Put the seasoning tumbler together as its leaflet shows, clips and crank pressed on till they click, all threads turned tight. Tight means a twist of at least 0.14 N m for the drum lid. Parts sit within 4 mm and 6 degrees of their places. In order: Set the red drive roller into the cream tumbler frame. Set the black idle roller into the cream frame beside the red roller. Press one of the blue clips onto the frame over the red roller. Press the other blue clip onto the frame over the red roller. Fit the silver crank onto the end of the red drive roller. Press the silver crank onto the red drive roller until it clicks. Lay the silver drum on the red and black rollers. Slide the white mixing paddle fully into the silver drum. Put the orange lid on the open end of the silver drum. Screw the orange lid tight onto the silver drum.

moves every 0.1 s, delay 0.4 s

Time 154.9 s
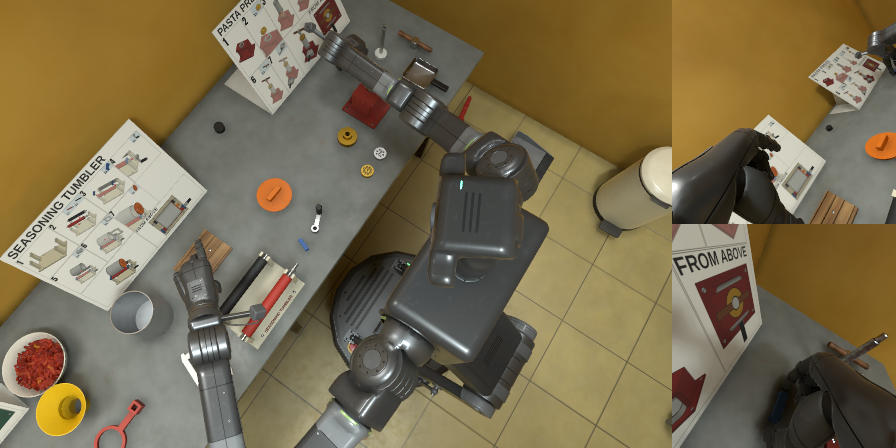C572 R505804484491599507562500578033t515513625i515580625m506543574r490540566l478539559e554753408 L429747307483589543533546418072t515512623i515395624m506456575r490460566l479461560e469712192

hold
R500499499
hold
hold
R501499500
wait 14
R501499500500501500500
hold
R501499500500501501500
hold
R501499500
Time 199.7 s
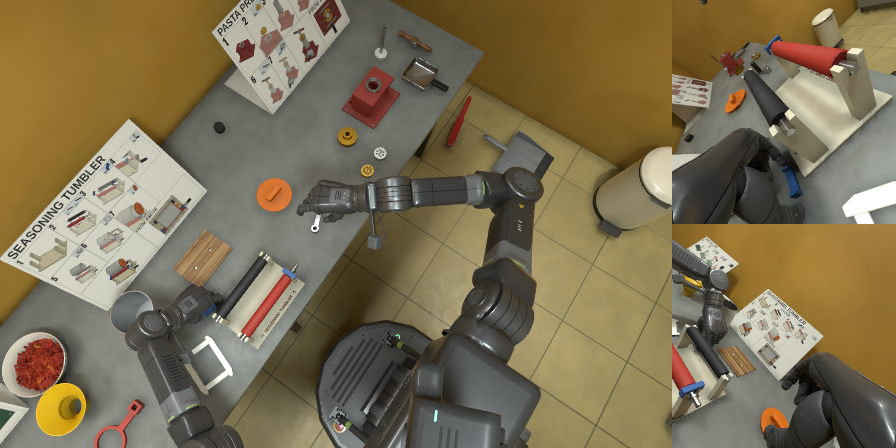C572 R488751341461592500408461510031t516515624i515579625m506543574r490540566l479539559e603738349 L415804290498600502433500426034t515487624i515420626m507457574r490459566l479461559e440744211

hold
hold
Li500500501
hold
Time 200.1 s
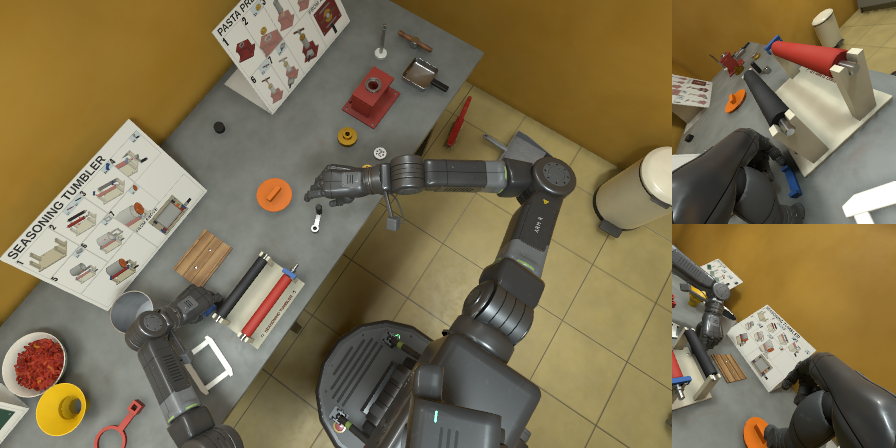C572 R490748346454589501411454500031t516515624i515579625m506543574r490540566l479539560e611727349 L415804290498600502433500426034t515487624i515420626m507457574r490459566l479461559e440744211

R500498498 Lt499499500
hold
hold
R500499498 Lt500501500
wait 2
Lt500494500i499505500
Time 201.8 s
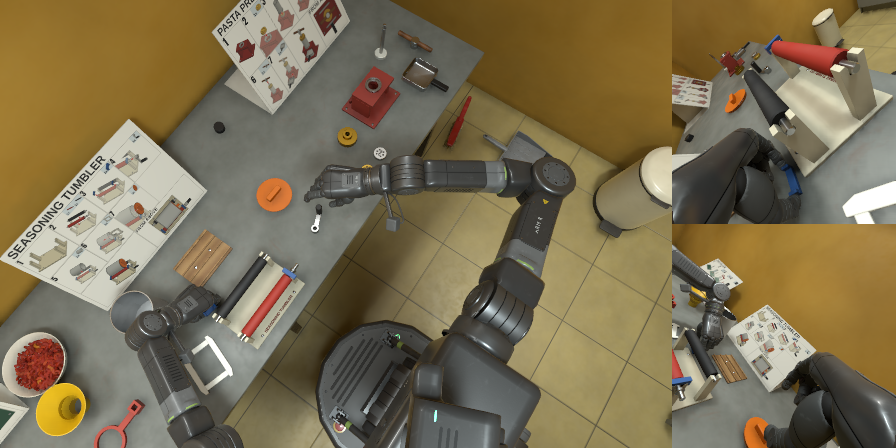C572 R490748346454589500411454501031t516515624i515579625m506543574r490540566l479539560e611727349 L415804290498600502433500426019t515477624i515430625m507457572r490459564l479461557e440744211

hold
Lm500500497r500499497l500499498
hold
L501497499
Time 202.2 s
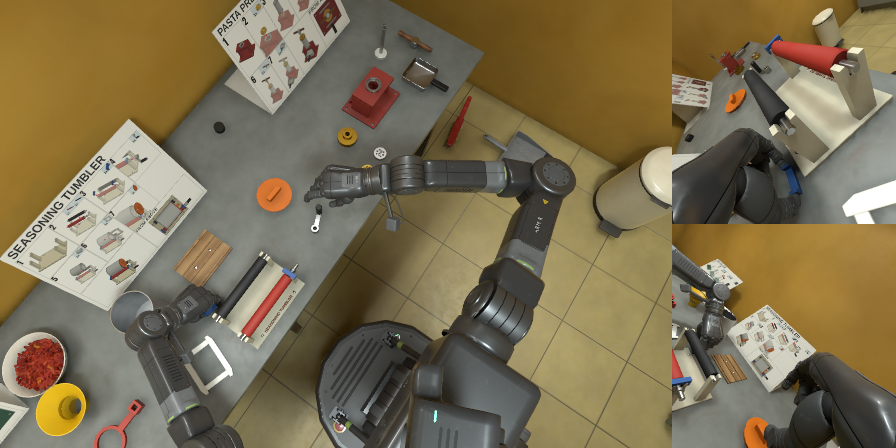C572 R490748346454589500411454501031t516515624i515579625m506543574r490540566l479539560e611727349 L415804290498600502433500426018t515476624i516430625m507457568r490460560l479460554e440744211

L501493499m500499498r499499499l500499499
L500485498e494493493
L499474498501500501500
L499463495501499502500
L500451492502498503500
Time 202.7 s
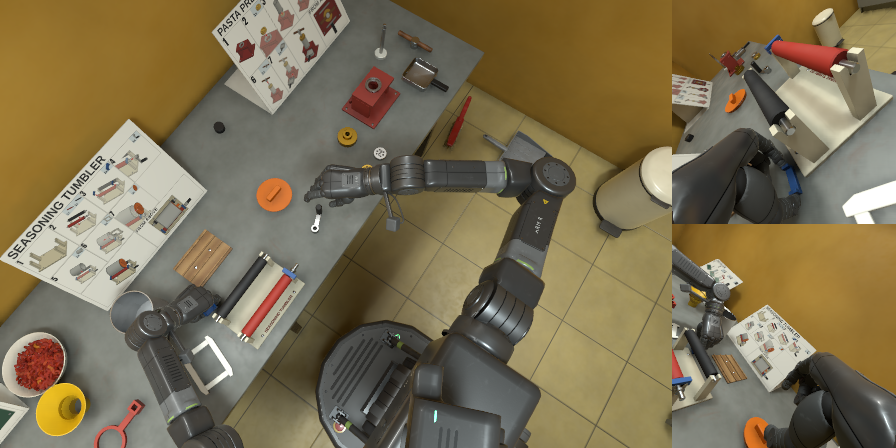C572 R490748346454589500411454501031t516515624i515579625m506543574r490540566l479539560e611727349 L415804290498600502433500426018t515476624i516429625m507457565r491459557l479459552e440744211

L499444485504497506500
L500444477506496510500
L499452465507494514500
L498464455509491517500t504473491m500499500r500499499e494490428
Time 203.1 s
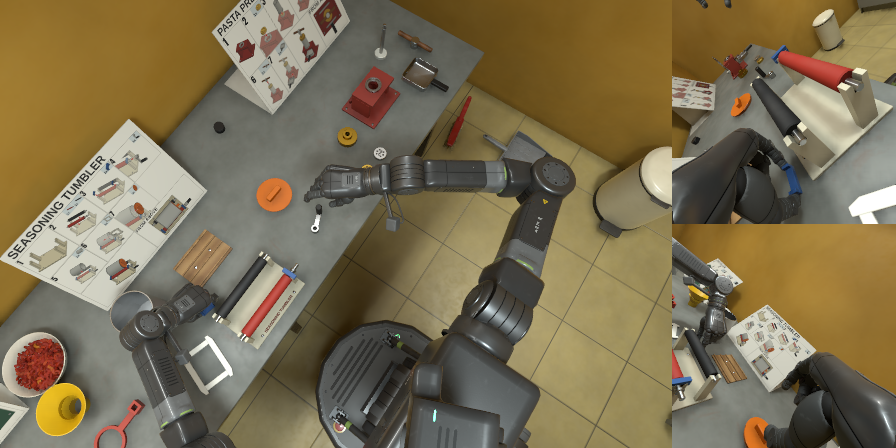C572 R490748346454589500411454501031t516515624i515579625m506543574r490540566l479539560e611727349 L415796289497600502433500426019t515476624i516429625m507456563r490458556l478458551e438741207

L497478445511490520500
L497490437513489523500
L497498432514488525500
L497502430514488526500
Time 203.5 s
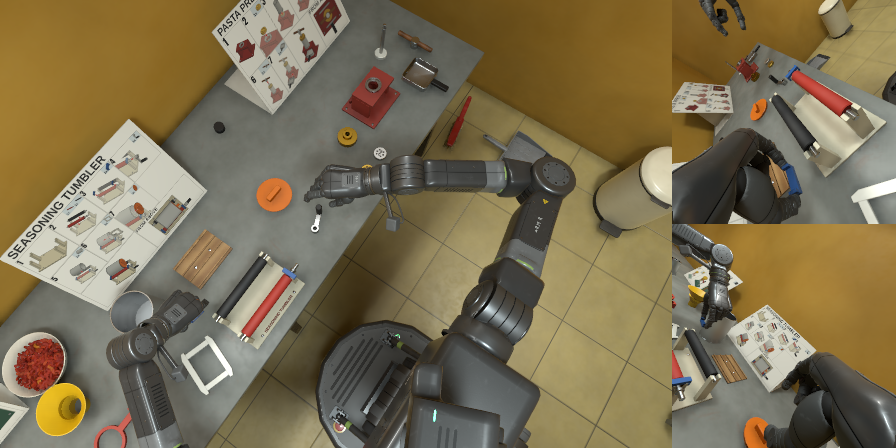C572 R490748346454589500411454501031t516515624i515579625m506543574r490540566l479539560e611727349 L414777284486599507437497423019t515476624i516429625m507456563r490458556l478458551e433737190

L498503436513489525500
R500499500 L498505448511491521500
L497508458509492517500
L497512466507494514500
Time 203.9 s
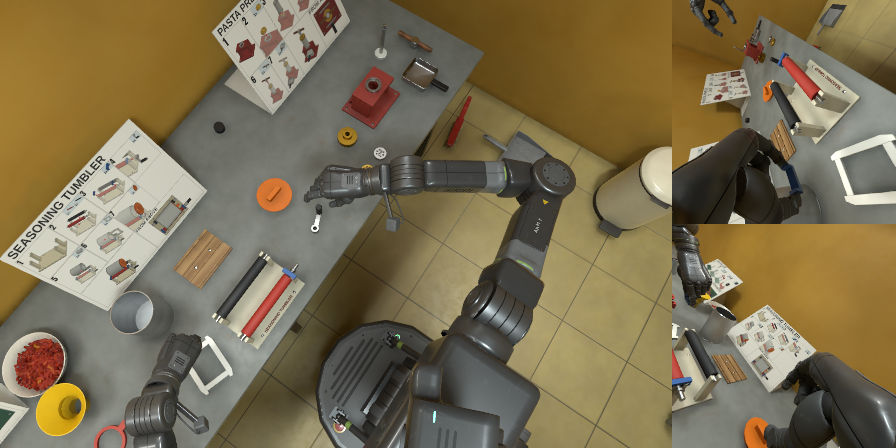C572 R490748346454589500411454501031t516515624i515579625m506543574r490540566l479539560e611727349 L412770259453587518453493412019t516476624i516429625m507455563r490457556l478458551e438734156

L498518472506495512500
L498524477505496511500
L498527480505496510500
L498534482505496509500
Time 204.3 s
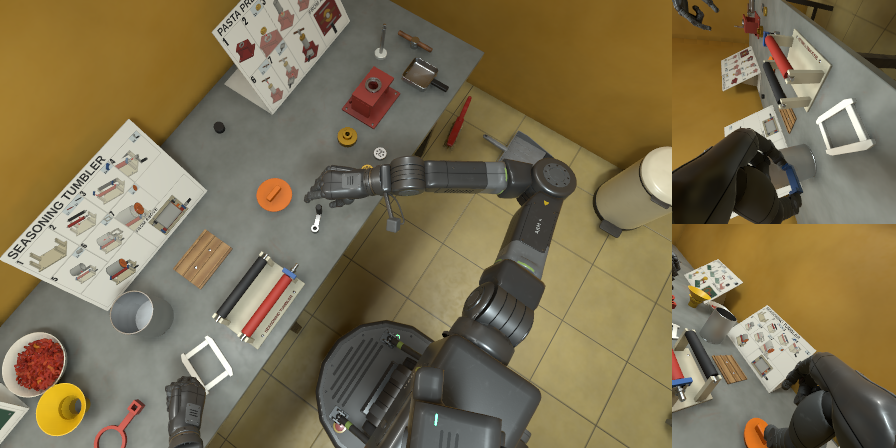C572 R490747346454589500411454501031t516515624i515579625m506543574r490540566l479539560e611727349 L410771238428566522467495406019t516476624i516429625m507455563r490457556l478458551e452724130

L498541484505496508500
L499539488503497506500
L499529491502498505500
L499514496
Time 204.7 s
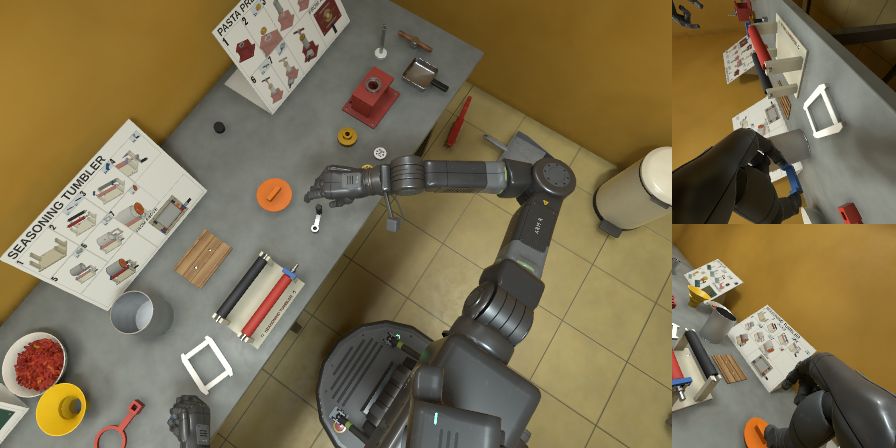C572 R490747346454589500411454501031t516515624i515579625m506543574r490540566l479539560e611727349 L410777229419554522472497404019t516476624i516429625m507455563r490457556l478458551e459722124

L500507498500499501500
hold
hold
L500499501
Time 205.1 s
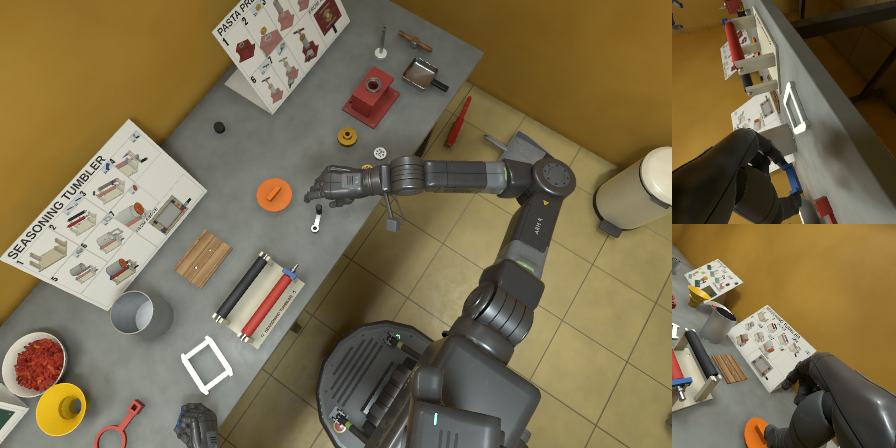C572 R490747346454589500411454501031t516515624i515579625m506543574r490540566l479539560e611727349 L409792223413544520477500403019t516476624i516429625m507455563r490457556l478458551e466735123

hold
L500500501
L500503500500499502500
L500507500501496504500
L501511500501494506500
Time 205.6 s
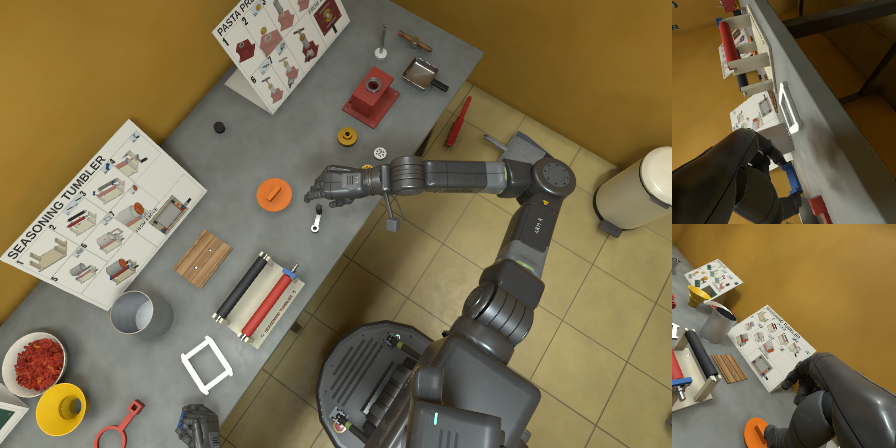C572 R490747346454589500411454501031t516515624i515579625m506543574r490540566l479539560e611727349 L409794222412544520478500402019t516476624i516429625m507455563r490457556l478458551e467737123

L501514501501493507500
L501515501501493508500
L501516501501493507500
L501515501501494505500
